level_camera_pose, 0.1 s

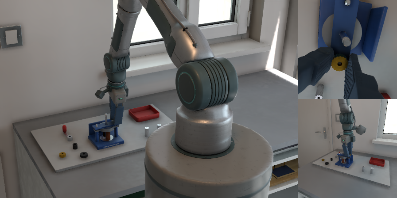R -119 873 1675, -5 99 13, -34 -14 93, 22. Base. Camera 977, 1 43 90, 100 -1 0
R470718669495599513466486593022 B500500500

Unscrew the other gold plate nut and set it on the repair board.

R469718668490599510432486572013
